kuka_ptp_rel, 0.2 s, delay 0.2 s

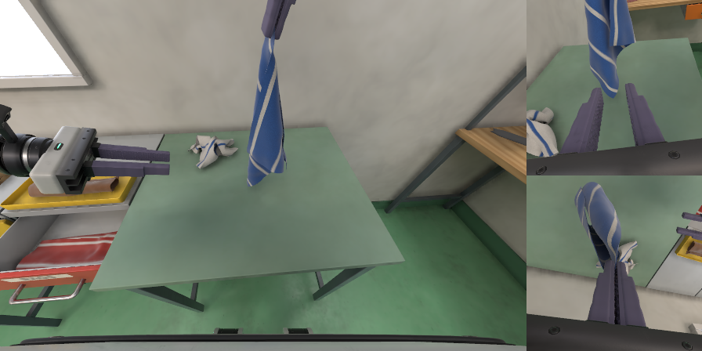R joints 123 14 -75 64 -69 102 -137, 489 -14 1269, 20 30 -93, -32 92 23, 2. L joints 70 91 -75 116 152 -47 -77, 423 216 1050, 30 -88 -38, -95 -32 -3, 30. Torso joints 347. Base. Head 0 48. Camera 148 0 1315, 67 0 -74, 0 -100 0

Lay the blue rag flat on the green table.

R: PTP_REL {A1 -0.55, A2 -1.07, A3 0.70, A4 -1.67, A5 -0.03, A6 0.44, A7 -5.76}
R: GRIP(0.0)
L: PTP_REL {A1 2.16, A2 -5.85, A3 -0.50, A4 -4.26, A5 -1.05, A6 -3.93, A7 0.95}
L: GRIP(27.4)
